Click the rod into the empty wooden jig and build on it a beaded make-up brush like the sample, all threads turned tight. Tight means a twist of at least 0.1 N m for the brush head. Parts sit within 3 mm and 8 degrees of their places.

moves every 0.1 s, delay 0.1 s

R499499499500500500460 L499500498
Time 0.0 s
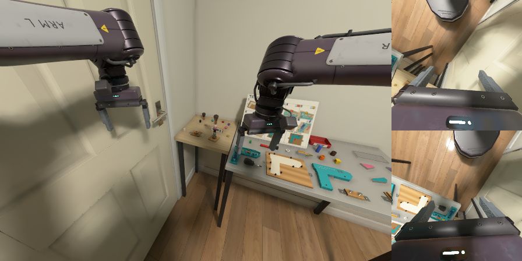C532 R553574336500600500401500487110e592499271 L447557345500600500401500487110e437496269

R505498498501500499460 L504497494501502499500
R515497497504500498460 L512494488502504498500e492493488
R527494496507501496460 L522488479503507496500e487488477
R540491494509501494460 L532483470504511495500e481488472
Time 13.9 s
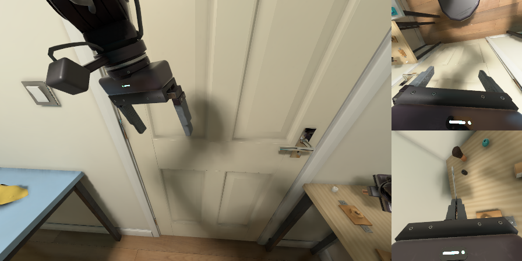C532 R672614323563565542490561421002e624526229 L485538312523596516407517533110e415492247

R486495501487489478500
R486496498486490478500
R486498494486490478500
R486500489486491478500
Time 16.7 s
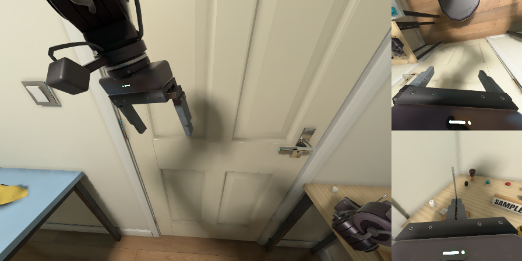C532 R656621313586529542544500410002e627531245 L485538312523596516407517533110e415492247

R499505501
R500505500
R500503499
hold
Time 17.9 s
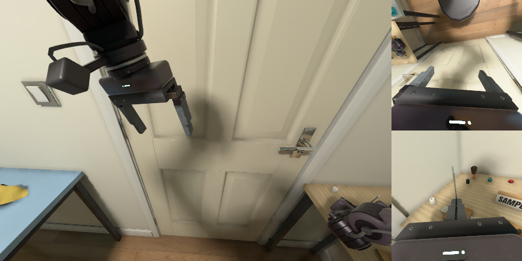C532 R656624314586530542544500410002e627533247 L485538312523596516407517533110e415492247

R500508499
R499509499
R499512499
R500515499
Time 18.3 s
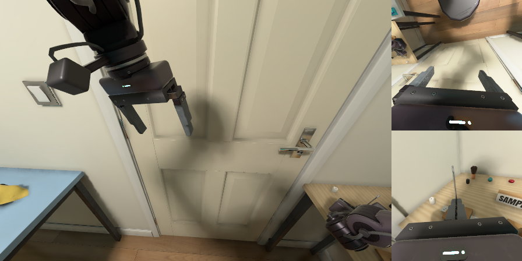C532 R657626315587527542544500410002e628534250 L485538312524596516407517533110e416492248

hold
R501513499
hold
hold
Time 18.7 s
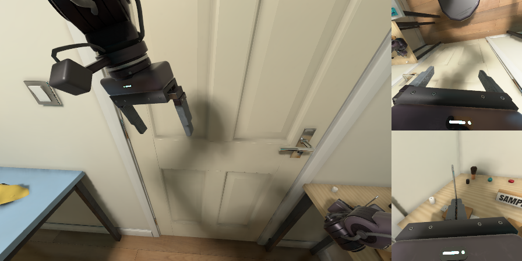C532 R657626315587525542544500410002e629535252 L486538312524596516407517533110e416492248

R500509499498500504509
R500506499
R500502499
R500499499
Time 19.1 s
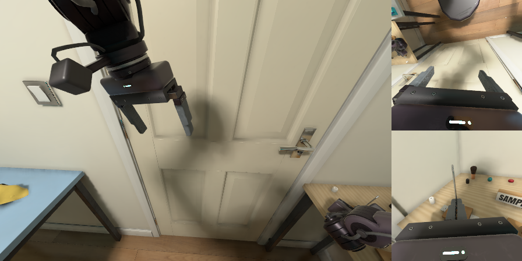C532 R656626315587527542544500410002e628535250 L485538312523596516407517533110e415492248

hold
R500498499
R500497499
R500495499500500501509
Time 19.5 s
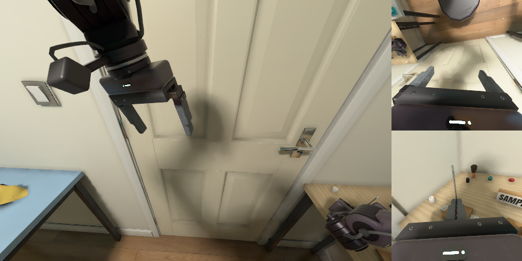C532 R656626314586530542544500410003e628534248 L485538312523596516407517533110e415492247

R500494499500500500500
R500493499500500499509
R500494499
hold
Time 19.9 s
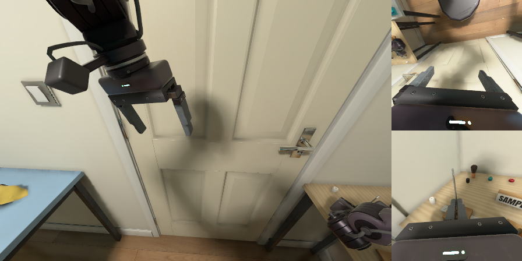C532 R656625314586530542544500410004e627533247 L485538312523596516407517533110e415492247

hold
hold
R499498499500500500530
hold
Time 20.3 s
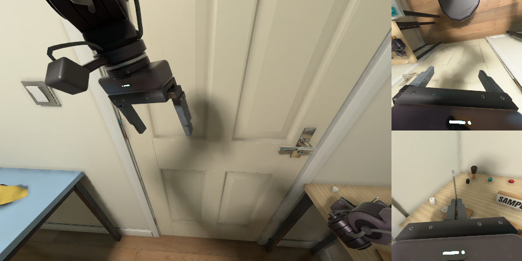C532 R656624314586530542544500410010e627533247 L485538312523596516407517533110e415492247

hold
hold
R499498499
R499489499
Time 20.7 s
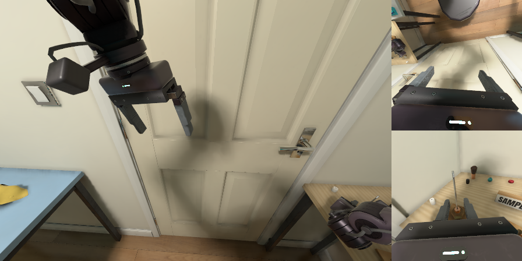C532 R656624314586530542544500410034e627533246 L485538312523596516407517533110e415492247

R500477499
R501463499
R502454498500501501500
R505450497500501502500
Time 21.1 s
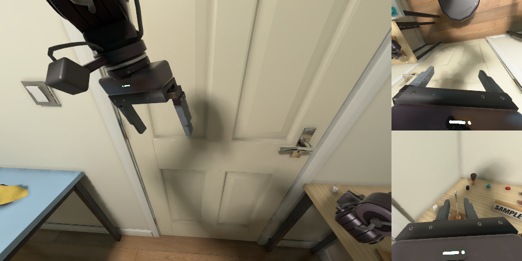C532 R657609315586531542544500410034e626529235 L485538312523596516407517533110e415492247

R508450496500501503500e491491465
R512451495500502504500
R518454494499503507500
R527462492498505510500
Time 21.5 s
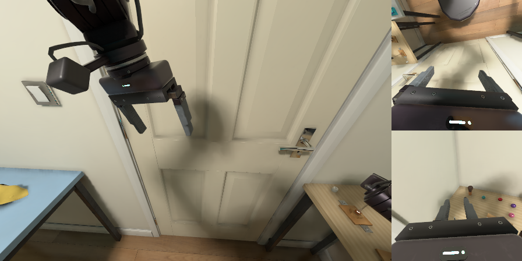C532 R661591313585536540542502409034e622525223 L485538312523596516407517533110e415492247

R534473489498506512500
R539490488498507514500
R541506488498508515500
R541519488497508515500e509510510
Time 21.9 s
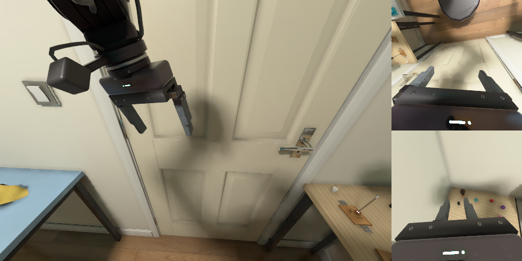C532 R677582309579553530532506405034e618523216 L485538312523596516407517533110e415492248

R540526487497508514500e512513515
R537531487497508513500
R534535488496509512500
R532537489496508510500
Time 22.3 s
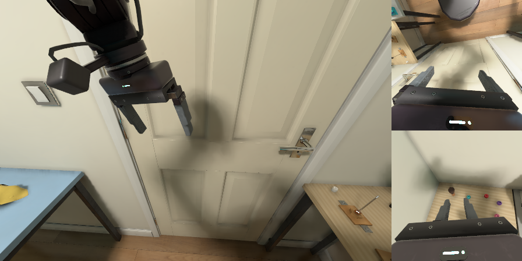C532 R695595304569571517518507402034e622527221 L485538312523596516407517533110e415492247

R530538489497508509500
R529539489497508509500
R526540490497507508500
R522538492497506506500
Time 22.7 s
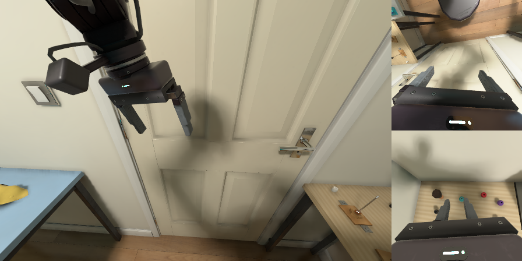C532 R709613299558581506505503400034e628535234 L485538312523596516407517533110e414492247

R517533494498505505500
R510524495499503503500
R505514496499502501500
R501506498
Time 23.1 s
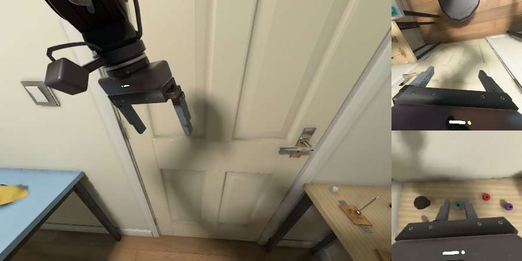C532 R715627297553585499498500400034e630546245 L485538312523596516407517533110e414492247

hold
hold
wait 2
R499504499
R499509499
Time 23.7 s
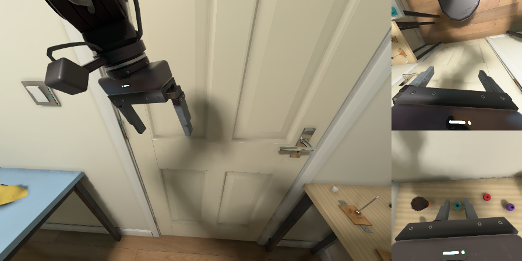C532 R716628297553585499498500400034e630547245 L485538312523596516407517533110e414492247

R498511499
R499510499
R499508499
R499506498
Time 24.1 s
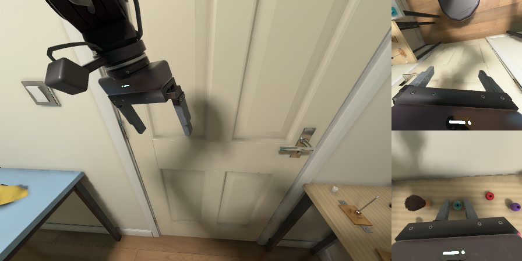C532 R715633297553585499498500400034e631548246 L485538312523596516407517533110e414492247

R498503499
hold
hold
hold
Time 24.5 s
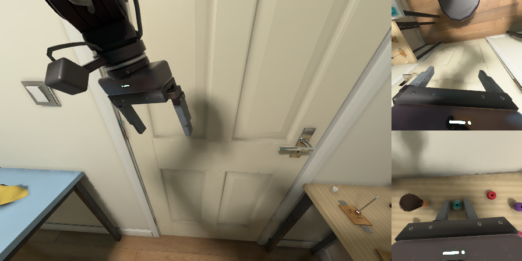C532 R715635297553585499498500400034e631549247 L485538312523596516407517533110e414492247

R499499499500500500485
hold
hold
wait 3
R500498499500500500496
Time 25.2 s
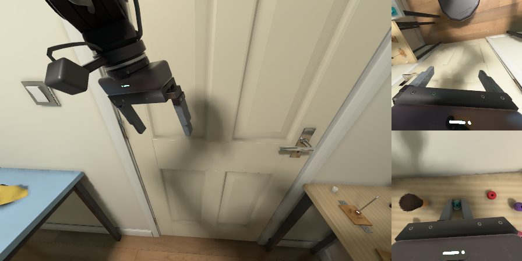C532 R715635297553585499498500400021e631549247 L485538312523596516407517533110e414492247

hold
R497494499
R493485500500499499500
R484475503500498500500
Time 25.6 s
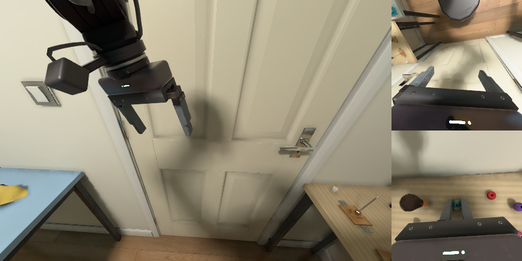C532 R715633297553585499498500400020e630547245 L485538312523596516407517533110e414492247

R473468506500497501500
R465466509500496500500
R461467510500495500500e496485481
R459470511500494501500
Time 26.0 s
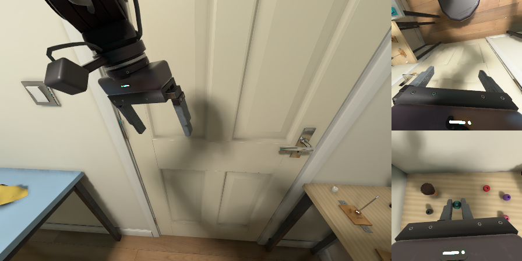C532 R705622300553585501503500400020e629540240 L485538312523596516407517533110e414492247

R458473512500495501500
R456474512500495500500
R455475512500494500500e496489494
R455476512500494500500e493481499
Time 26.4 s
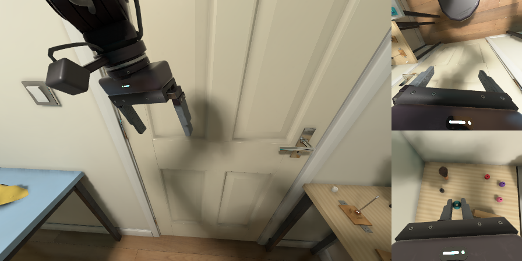C532 R684608306553585506512500401020e627533232 L485538312523596516407517533110e414492247

R454479512500494500500e490474504
R455483512500495501500e488472507
R459488512500495501500e488474508
R468496509500496500500e491481508
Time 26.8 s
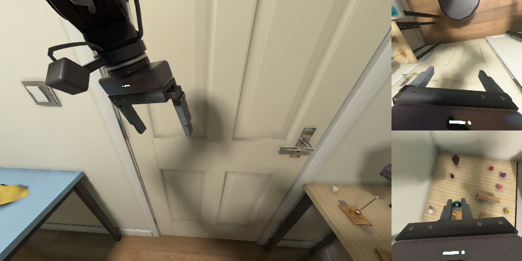C532 R665599312552585511521500402020e622521234 L485538312523596516407517533110e415492247

R480503504500497500500e494489507
R491505502e498495504
R497502500
hold
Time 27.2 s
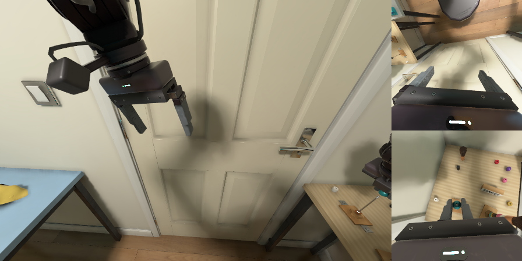C532 R657600314552585512524499403020e620518236 L485538312523596516407517533110e415492247

hold
hold
R499503499
R500509499
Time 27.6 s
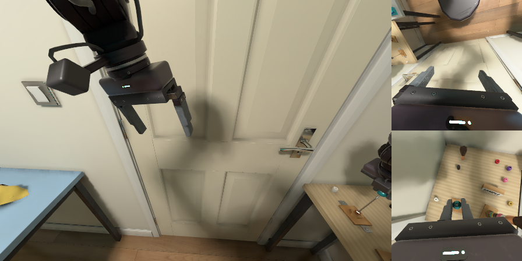C532 R657601315552585513524500403020e620518236 L485538312523596516407517533110e415492247

R500514499
R499518499
R499527499
R499535499
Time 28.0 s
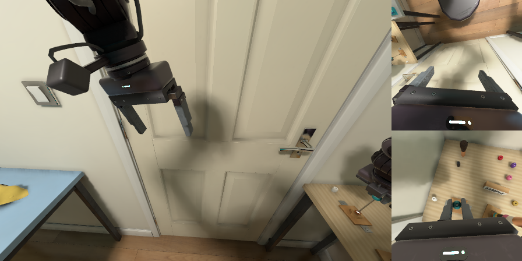C532 R657609315552585513524500403020e622520237 L485538312523596516407517533110e415492247

R500537499
R500534498
R499525498
R499515499
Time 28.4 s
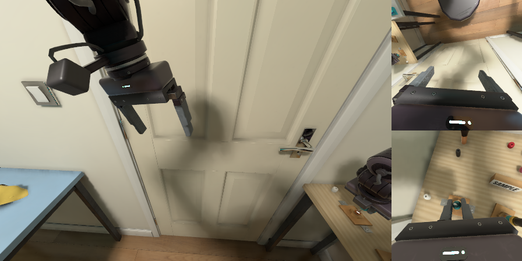C532 R657626314552585512524500403020e625527242 L485538312523596516407517533110e414492247

R499506499
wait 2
R499499499
R499499499500500500514
hold
